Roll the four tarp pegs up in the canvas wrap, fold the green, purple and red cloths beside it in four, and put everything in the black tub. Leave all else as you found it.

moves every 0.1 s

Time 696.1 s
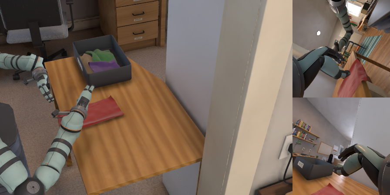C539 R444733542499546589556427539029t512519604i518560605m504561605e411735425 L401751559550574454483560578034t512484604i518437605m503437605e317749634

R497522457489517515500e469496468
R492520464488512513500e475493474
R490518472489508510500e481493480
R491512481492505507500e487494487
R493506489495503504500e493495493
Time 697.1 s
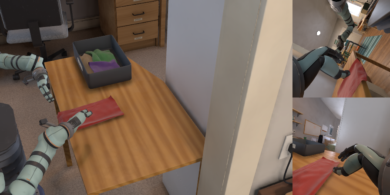C539 R440745523505564576578450537029t512518604i518560605m504561605e397731410 L401751559550574454483560578034t512484604i518437605m503437605e317749634

R499498500
R499498501
hold
R499498501
hold
hold
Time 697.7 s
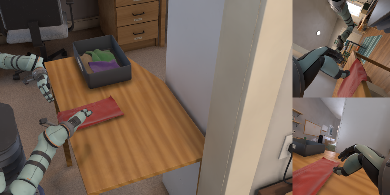C539 R440744523505564576578450537029t512518604i518560605m504561605e398732411 L401751559550574454483560578034t512484604i518437605m503437605e317749634

R492501500501500498500t500498500i500502500m500502500 L498499499496495501500t500502500i500498500m500498500e492508491
R484503500501500497500t500496500i500504500m500503500 L498500498492490502500t500503500i500497500m500497500
R481504500501500496500m500503500 L497501497490489502500
R482505501501500496500t500497500 L497501496490489502500t500503500i500498500m500498500
R483505502502500497500t501496500i500503500m500503500 L499502496491489502500i500498500m500498500
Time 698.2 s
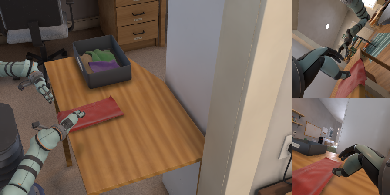C539 R433747524509562578575445536037t512515604i518564605m504564605e390738411 L400752558555569453467570564041t512487604i518434605m503434605e309755627

R484505502502500497500 L499502497491489502500t500503500i500498500m500498500
R485506501501500496500t500496500i500504500m500504500 L499503497490488502500i500498500m500498500
R485507501501500496500 L499504496490488502500t501502500i500498500m500498500
R484507502501500497500t500496500i500504500m500504500 L499504495491489502500t501503500i500497500m500497500
R484507502501501497500t500498500i500502500m500502500 L499504494491489502500
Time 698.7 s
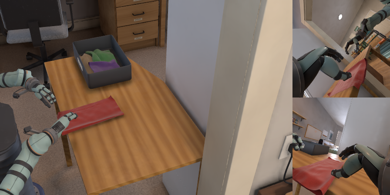C539 R425751525513560579572439534047t513509604i518569605m504569605e379746413 L401754555563563453453578542048t513491604i518431605m503430605e298763612

R485507502502500497500t500496500i500503500m500503500 L500506494490489503500t500503500i500497500m500497500
R485508503502500496500t500498500 L501507494490489503500
R486508503501500496500t500496500i500504500m500504500 L501508494491488502500t500504500i500497500m500497500
R487509503501500497500t500498500i500502500m500502500 L501509494491488502500t500502500i500498500m500498500
R490509503501500497500t500496500i500504500m500504500 L501509494491489502500t500504500i500496500m500496500
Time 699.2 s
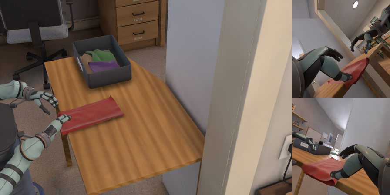C539 R418756526517557581568434532055t512506604i518573605m504573605e366753416 L402759552570557457443581515055t513494604i518427605m503427605e290767590

R493509503501500497500t500498500i500501500m500501500 L501509495491489502500t500502500i500498500m500498500
R495509503501500497500t500497500i500502500m500502500 L501509497491490502500t500503500i500498500m500498500
R497508503501500497500 L502509498492491502500
R498508503501500497500i500502500m500502500 L503509498493491502500i500498500m500498500
R498508503501501497500 L503509498493491502500t500502500
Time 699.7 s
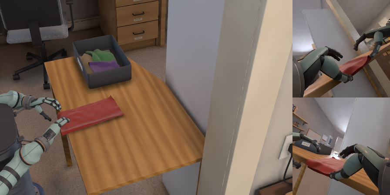C539 R416762528521554582564429531061t512503604i518576605m504576605e358756420 L404764551575554461439579492061t513497604i518424605m503424605e285766575

R497508503501501497500t500499500 L504509499493491502500t500501500
R497508503501500497500i500501500m500501500 L504509499492491502500t500501500i500499500
R498508503501500498500t500499500m500501500 L504509500492491502500
R500507503501500498500 L505510501493492502500
R505504504 L509506503
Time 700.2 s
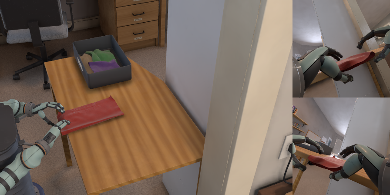C539 R416766529523551583561426529063t512502604i518577605m504577605e352760425 L407770551579552466439574473063t513498604i518423605m503423605e286765564

R511500506500500499500 L513501505499498500500
R513499506 L513499506
R512499505 L512498505500500500500
R510498504 L510498504
R508497504 L508498504
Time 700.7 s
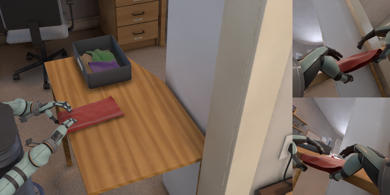C539 R423767532524551583560426529063t512502604i518577605m504577605e359762428 L414770553579551466440574471063t513498604i518423605m503423605e292767563

R505498503 L505498503
R503499501 L503499502
R501499500 Le502501504
hold
hold
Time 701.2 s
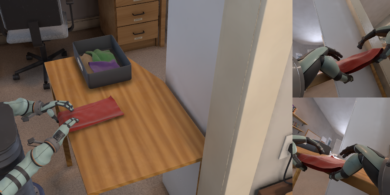C539 R424767533524551583560426529063t513501604i518577605m504577605e361762428 L416770554579551467439574471063t513498604i518423605m503423605e294768563

hold
Rt500500501
hold
L499499501
hold
Rt499501500
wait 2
R499501501t499499500i500502500m500502500 L500498499t500501500i500499500m500499500
R500503501t499497499i500504500m500504500 Lm500498500
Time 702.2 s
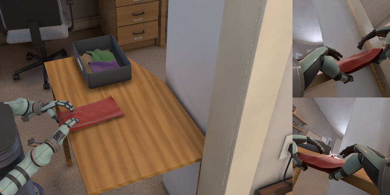C539 R424768533524551583560426529066t513500605i518578605m504578605e361762429 L416770554579551467439574471064t513499604i518422605m503423605e295768563

R500503501t499496499 L501499498t500501500
R500502502 L502499498t500501500e503501503
R501500502t500499500 L502498498e503502503
R502499501 L502498499
R502499501 L502498499
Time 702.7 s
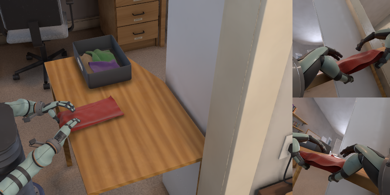C539 R425769534524551583560426529071t512497604i518581605m504581605e361763430 L417770553579551467439574471066t513500604i518422605m503421605e296768563

R501499501t501501500m500499500 L502498499
R499498501 L500496500
R498496500t500502500i499499500m499500500 L498494500e500500500
R498494499m500499500 L497493499e499499500
R497493499i500497500m500498500 L497492500t500499500i499501500
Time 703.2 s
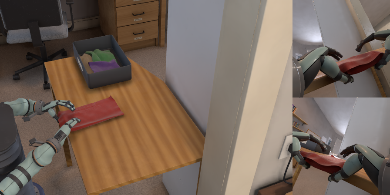C539 R425768534524551583560426529071t513496604i517580605m503580605e362762429 L417768553579552467439574471067t512501604i518422605m503421605e296768563

R497493500t500507501i500497501 L497492500t500498500m501501500
R498494500t500511501i500495501m500498500 L497493500t501497501i500502500m501503500
R498494500t500510501m500498500 L498493500t500494501i500503500m500501500e500500500
R499494500t500509501i500497500 L499494500t500490501i500506501m500502500
R499494500i500498500m500498500 L499494500
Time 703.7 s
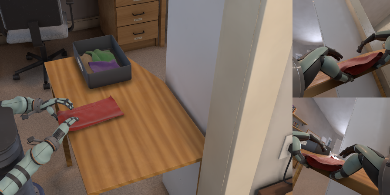C539 R424765533524551583561426529061t514502605i518575606m503577605e362762428 L416766552579552467439574471062t513499605i518426605m503423605e296768561

R499494500t499507500i500498500 L499494500i500503500m500502500
R498495500 L499495499t500493500i500502500
Rt499506500i500498500m500499500 L499496499t500493500e499501504
R498498500t499506500i500498500m500498500 L498497500t500493500i500502500m500502500
R498498500t499506500i500498500m500497500 L498498500t499493500i500502500m500503500
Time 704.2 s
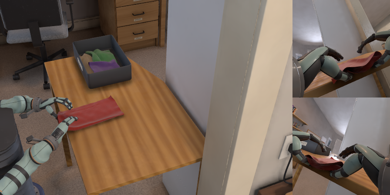C539 R423764533524551583560426529054t514506605i517572606m503575605e362761427 L416764552579552467439574471053t514494605i517430606m504426605e295768561

R498498500t499506500i500498500 L498498499t499493500i500503500
R497498499t499506500i500498500m500498500 L498498499t499493500m500503500
R497498499i500497500m500498500 L497499500t500493500i500503500m500503500e498501505
R497499499t499505499i500497499m500497499 L497499500t500493499i500503499m500503499e498501506
R497499500t500506499i500496499m500496499 L497498499t500494499i500504499m500503499e498500503
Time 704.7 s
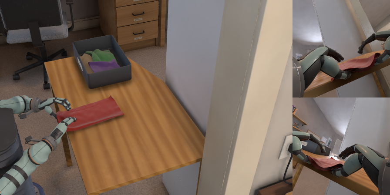C539 R422764532524551583560426529045t513512605i517568606m503572605e361761427 L415764552579552467439574471044t514488605i517434606m504430605e294768562

R497498500t500508499i500494499m500495500 L497498499t499494499i500504499m500504500e498499502
R497498499t500508499i500494499m500494500 L497499499t499494499i500504500m500505500
R497498499t500504500i500496500 L497498499
R497499499t500504500i500497500m500496500 L497498499t500496500i500503500m500503500
R497499499t500504499i500496500m500496500 L497499499t500496500i500503500m500503500
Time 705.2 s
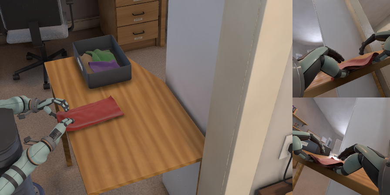C539 R421764532524551583560426529029t513521604i517561605m503564605e360761426 L414764551579551467439574471030t513480604i517440605m504436605e293767563

R497499499t499501501i500497501 L497500499t500495500i500504500m500503500
R497499500t499504501i500495501m500492501 L497500500t500494499i500505499m500504500
R497500500t499501501m500489501 L497500500t499499501i500502501
R497501499t500504500i500494500m500488500 L497500499t499497501i500505501m500508501
R497501499t500504500i500493500m500494500 L497501499t500494501i500506501m500511501
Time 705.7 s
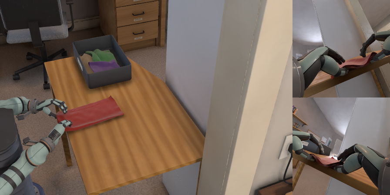C539 R420765531524551583560426529015t513525605i517554606m503551606e358760426 L412765550579551467439574471018t513475604i517446606m504443606e292767563

R497501499t500505500i500493500m500494500 L497501500t500497500m500505500
R497501499t500504500i500493500m500495500 L498501500t500496500i500507500m500506500
R498501500t500505500i500493500m500494500 L498501499t500496500i500507500m500506500
Rt500505500i500493499m500494499 Lt500496500i500507500
Rt500505500i500492498m500494500 Lt500495500i500508499m500506500
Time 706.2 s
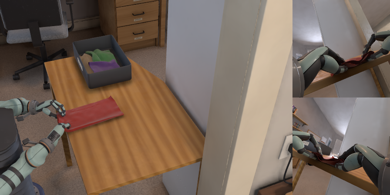C539 R420766531524551583560426529001t513531605i517544606m503544606e357761427 L412766550579551467439574471003t513470605i517456606m504453606e291767563

Rt500506500m500494500 Lt500500499i500507498m500506499
Rt500507499 Lm500506499
Rt501510497i500494498m500495497 Lt500500499m500506499
Rt502519493i499488495m501492495 Lt500493499i500503499m500501499
Rt503526489i498484492m501490494 Lt501485496i499508497m500502498
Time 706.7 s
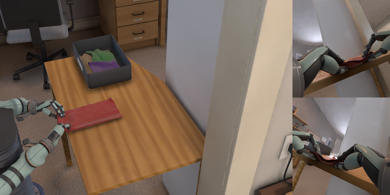C539 R420766531524551583560426529000t514530606i521541605m503543607e357761427 L412766550579551467439574471000t513471605i518460605m504458606e291767563

Rm501489494 Lt502478492i498512494m500505496
Ri495485493 Lt502478491i498514493
Rt502526489 Lt502478491m501507496
hold
Lt502481493i498513494m501506497
Lt501486495i498510496m500504498
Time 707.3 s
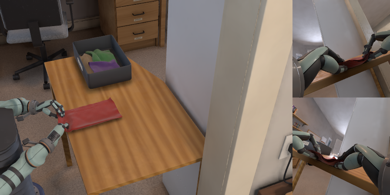C539 R420766531524551583560426529000t514530606i519541605m507542607e357761427 L412766550579551467439574471000t513469605i518459605m504458605e291767563

Lt501492497i499507497m500502499
Le500501505
Lt502490498m500503499e500502510
Lt501488497i500506498e501503512
Lt501487496i500507497e501503512
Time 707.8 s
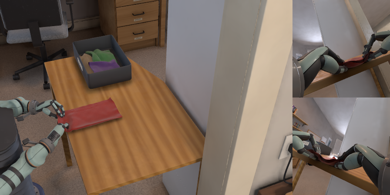C539 R420766531524551583560426529000t514530606i519541605m507542607e357761427 L412766550579552467439574471000t512471605i517460605m504458605e291767567

Lt502487496m500504498e501502511
Lt501486496e501502512
Li497509496e502502513
R499497500 L499498500t501486495m501505498e502502514
R499494500499500501500 L500494501499500501500e504502515
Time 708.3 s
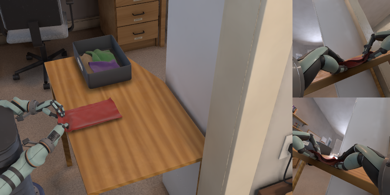C539 R420766531524551583560426529000t514530606i519541605m507542607e357761426 L412766550579552467439574471000t512470605i516459605m503458606e292769574

R500490501499500502500 L501490501t502490497i501507497m500504498e506502514
R501488501499500502500 L502487501499500502500e507503512
R502488501499500502500 L502487502499500502500t502488497i501508497e508503511
R503487502 L503487502499500502500t501487496i499509496
R504486503499500502500 L504487502499500502500m501504498
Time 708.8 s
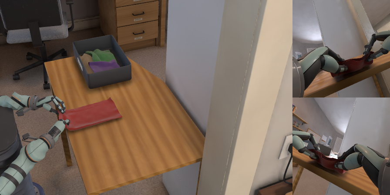C539 R421760532522553582563428530000t514530606i519541605m507542607e363759424 L413760551577554466437571470000t513469605i520459605m503458605e296770580

R505486503498500504500e527492494 L505486503498500504500t501486495i497509496m501505498
R507485503497500506500e533490493 L506485503497500506500
R508485503497500507500 L508485504497500507500i496509496
R509485504497500507500 L510485505497500507500t502485495i497510496
R511485505497500506500 L511485505497500507500e529502513
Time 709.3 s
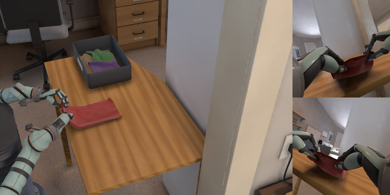C539 R425753533516560579571437533000t514530606i519541605m507542607e380754422 L418753553571560463429562466000t510469605i515459605m504459605e307772586

R512486506496500507500 L512486505496500507500i501511495e531500516
R513487506496500508500 L513487506496500508500t504484494m500505497e531499512
R513488506496500509500 L513488506496500509500t504483494i501511495e532497511
R514489506495500509500 L514489506496500509500e534495514
R515490507495500509500 L515490507496500509500i500511495e535493516
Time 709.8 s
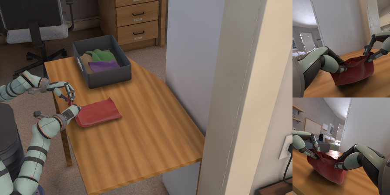C539 R433747536506567574579452538000t514530606i519541605m507542607e398747424 L425747556561567458421548462000t511470605i518461604m503460605e325770594

R516492507496500510500 L516492508495500510500t503482493e534492515
R516493507495500510500 L516493508495499510500t503481493e531492508
R516495507495500509500 L515494507496499509500e528492503
R515496507495500509500 L515496506496500510500t503481493i497510495e527490508
R515496507495500510500 L516496507495500510500t503480493m501505497e527487513
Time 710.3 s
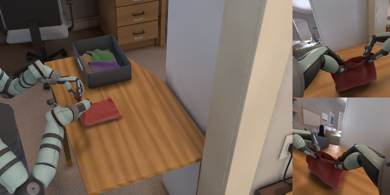C539 R442745540492573567586471541000t514530606i519541605m507542607e413737429 L434745559547574452413528459000t511469605i519462604m503460605e341766599

R516496507495500510500 L516496508495500510500e525487509
R516497507495500510500 L515497508495500510500t503481492i496511494e523489503
R515498507495500510500 L515498507495500510500t503481492i496512494m501506497
R516499506495500511500t502527489 L516499507495500511500t503480492
R516500506495500511500 L516501507495500511500
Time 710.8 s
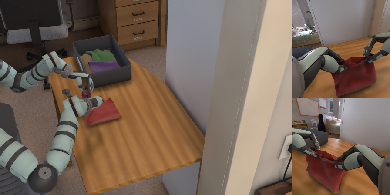C539 R451745544477576560590493543000t513530606i519540605m507542607e424727435 L443745563532577444410506457000t511468605i519460605m504459605e354759601

R516503507494500511500 L516503507495500511500i497513494
R516505507494500512500 L515504507495500511500t503480491i497514493e519484510
R515505507494500512500 L514505507494499511500t504479491m500507496e518482516
R514506507494500511500 L514506508494499511500t504478491i497515493
R512507506495500510500 L513507507495500511500
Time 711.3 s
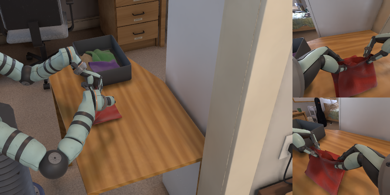C539 R459749547459575552589518543000t513530606i519540605m507542607e431721444 L451749566515575436411482458000t511468605i518460605m503460605e364751605

R512507505496500509500 L512507505496500510500
R511508505495501509500 L511508505496500509500
R510509505495501509500 L510509505496500509500
R509509504495500509500 L508509505495500509500
R507508504496500509500 L507508504496500509500
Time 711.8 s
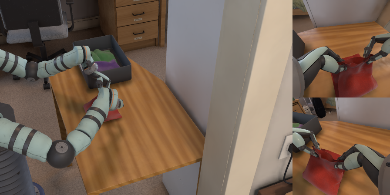C539 R465753549447571546584536540000t513530606i519540605m507542607e434720454 L457753569502572430416464460000t511468605i518460605m502460605e370746605

R506506503497500507500 L506507503497499507500
R505506502497500505500 L504505502498499505500
R503505502497500504500 L503505502498500504500
R502504502498500504500 L503505502498500504500
R502504501498500504500 L502504501498500505500
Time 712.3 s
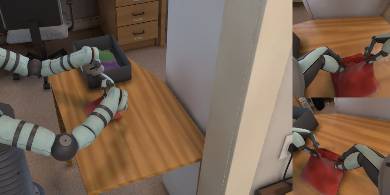C539 R468758551439567542579548538000t513530606i519540605m507542607e435720460 L460758570494567426421452462000t511467605i519460605m502460605e374742604

R501503501498500504500 L501503501498500504500
L500501500499500502500
hold
L498498500
hold
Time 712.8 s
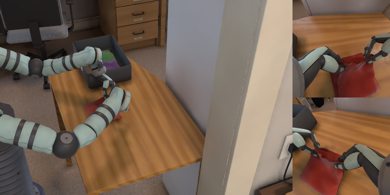C539 R469759551436565541576553537000t513530606i519540605m507542607e436720462 L461759570491565425423447464000t511467605i519460605m502460605e375741603

hold
R499499500
R501502501499500502500 L500501501499500502500
R502504501498500504500 L502504502498500504500
R503504502497500505500 L503504502497500505500
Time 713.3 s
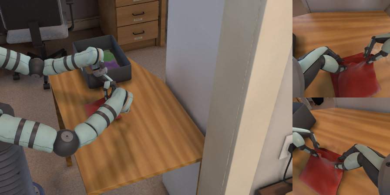C539 R469761551433563539574556536000t513530606i519540605m507542607e436720465 L462761571488563423426443465000t511467605i519460605m502460605e376740603

R503503502497500505500 L502503501497500505500e508489501
R501502501498500504500 L501502501498500505500
R500500501498500504500 L501500501498500504500i497515493e507488502
Rt502521492i498491496m497493496 Lt503484494i498509496m502503498
R500498500t501509496i499503500m497500497 L500498501500499501500t502495498i499498500m501496500
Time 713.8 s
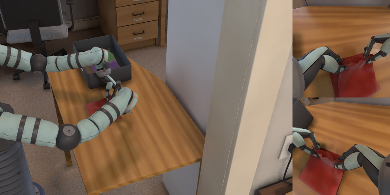C539 R471762552429560537570563534000t513530606i519540605m506542607e436719470 L463762571484559421430437467000t511468605i518460605m503460605e379735604

Rt500501499i499510502m498506499 Lt501502499i500490501m500492500
Rt500499499i499509501m498507499 Lt502503499i500488501m500492500
Ri499506499m498506499 L498498500t502503500i500489500m500494500
Ri500502499m499503500 Li500497500
Li500502500m500499501
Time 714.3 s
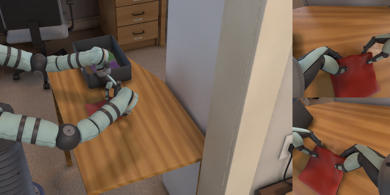C539 R471762552429560537570563534007t513530605i518550605m503550605e436719470 L463762571484559421430437466008t513471604i518449606m503451605e379735604

Rt500497500i500502500m501502501 Lt500503500i500500499m500497500
R498497500i500503500m500502500
Ri500502500m500502500 L499497500
R499496500t500495500i500504500m500505500 L499496500t500505500i500496500m500496500
Rt500498500i500502500m500503500 L499496500
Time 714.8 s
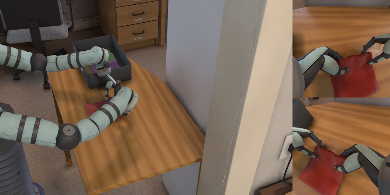C539 R471761552429560537570563534016t512525605i518553605m503554605e436718470 L463761571484560421430437466016t513475604i518447605m503446605e380735604

R499496500t500494500i500506500m500506500 L499496500t500506500i500494500m500494500
R500495500t500498500i500502500m500502500 L499495501t500503500i500497500m500497500
R502495500t500495500i500504500m500504500 L501495502t500504500i500496500m500496500
R503494500t500498500i500502500m500502500 L503494502500500499500i500497500
R505493501t500497500i500503500m500503500 L505493503
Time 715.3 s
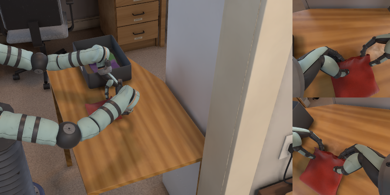C539 R472759552429560537570563534025t512521605i518558605m503559605e437717471 L465759572484560421430437466027t512480604i518441605m503441605e381733604

R507492501501500499500 L506492505501500499500t500502500i500498500m500498500
R507491500t501498500i500502500 L505491506
R506490500500501499500t501498500i500502500m500502500 L503490506501500499500t500502500i500498500m500498500
R504489499501501497500t500498500 L499489506501500497500
R502487496502500495500t500497500i500502500m500502500 L497486507502500495500t500502500i500498500m500498500
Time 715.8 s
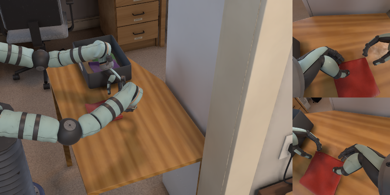C539 R477755552431561539573560535031t513518605i518561605m503561605e437715473 L467755575486562422428440465032t512483604i518438605m503438605e382730605

R501485494503500494500 L496484508502500494500
R502483493503500494500t500498500i500502500m500502500 L496483508502500494500t500502500i500498500m500498500
R502483492502500494500t500498500 L496483507503500494500
R501483491502500494500i500502500m500502500 L497484504503500495500t501502500
R499483488502498493500 L495485501505502494500
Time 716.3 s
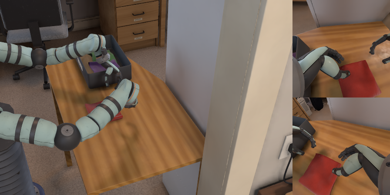C539 R478747548439567541579549537036t513515605i518564605m503564605e438713465 L466747579493567426422451462036t513485604i518436605m503436605e380731609

R497483486502497492500t500499500 L493485498507503493500i500499500m500499500
R495482482502497491500t500499500 L489485494508504493500
R493482478501497490500t500498500i500501500m500501500 L485485492509504493500t500502500m500499500
R491483475501497491500 L482486491509504493500
R490483474501497491500i500501500m500501500 L480487490508504493500i499499500m500499500
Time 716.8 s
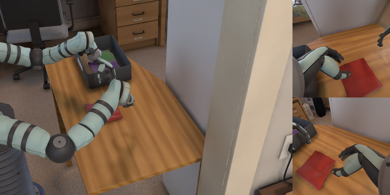C539 R476739538448576540584535542039t512514605i518565605m503565605e436710450 L460741576498578437414467461039t513486604i518435605m503435605e376734612

R489484473501496491500 L480489489508504493500
R489485473501496491500t500499500i500501500m500501500 L479490489509504493500t500501500i500498500m500498500
R489487473501497491500 L479492489509504494500
R490488474501497491500 L480494490508503494500
R490489476501497491500 L482497489508502493500
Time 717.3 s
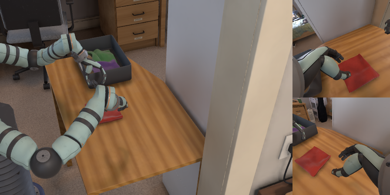C539 R471732523461583539586518548041t512513605i518566605m503566605e429707432 L450737570505587451408485463042t513487604i518434605m503433605e372737615

R491490477501497492500t500499500i500501500m500501500 L483498489508501492500e494510497
R491490477502497493500 L482499489509500493500
R491491477502497493500 L482500488509499493500
R491491477502497493500 L483502488509499492500
R491491477502497492500 L483503488509500492500t500501500
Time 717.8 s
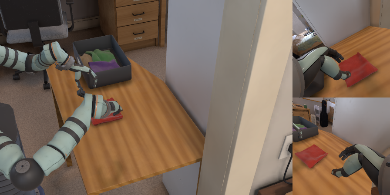C539 R467728508473587541585502553042t512512605i518567605m503567605e419703418 L441738564521593468408508462042t513488604i518433605m503433605e368742614

R491492477502497492500 L482504487508500493500
R491493478502497493500 L482504487508500493500
R491494478501497493500 L483505486509500492500
R490495478501498493500t500499500i500501500m500501500 L483508486509499492500i500499500
R490495477502498492500 L482509486509499492500
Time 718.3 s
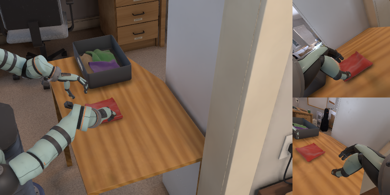C539 R463725496484589543581488557043t512512605i518567605m503567605e407696407 L432742557535592484411527464043t513488604i518433605m503433605e365748611

R491496479502497493500 L483509486508500493500
R494498488501498496500e489495493 L489505491505500496500
R497499496e496497499
L499500501
hold
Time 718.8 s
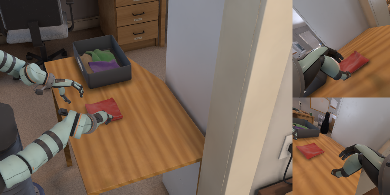C539 R462725491487589544579482559044t512511605i518567605m503568605e400692403 L429745554540591490413534466043t513488604i518433605m503433605e363750609

L500500501
L503507499501500498500
L506515498502500496500t500501500m500499500
L508518498502500496500e501494510
L509517499502500496500e502493508
